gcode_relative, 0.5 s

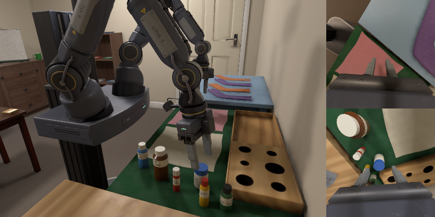R 487 -231 89, 19 -6 -98, 31 95 0, 65. L 385 341 98, 0 0 -100, 83 56 0, 28. Base. Camera 559 -694 418, -33 87 -37, 94 34 -4

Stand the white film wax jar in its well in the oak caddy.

T1 G91 G1 X1.8 Y-2.3 Z-0.7 A0.0 B-0.2 C-0.2 S64.7
T2 G91 G1 X4.7 Y-9.4 Z-23.1 A0.2 B0.2 C-19.8 S28.0
